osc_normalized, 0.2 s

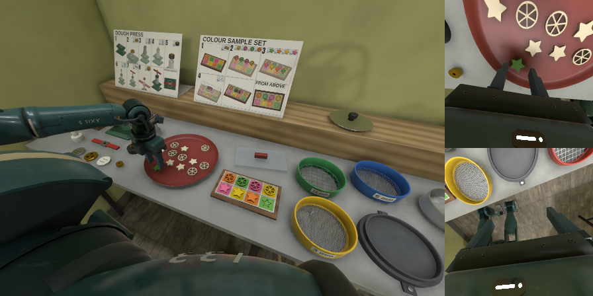R 316 -271 221, 0 0 -100, 0 -100 0, 110. L 336 457 43, -1 1 -100, 1 -100 -1, 43. Base. Head 30 42. Camera 102 41 482, 65 37 -67, 49 -87 0

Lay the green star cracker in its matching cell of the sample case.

[0.000, 0.000, 0.000, 0.000, 0.000, 0.000, -1.00, 0.001, 0.012, -0.063, 0.000, 0.000, 0.000, 0.22, 0.000, 0.000, 0.000, 0.000, 0.000]
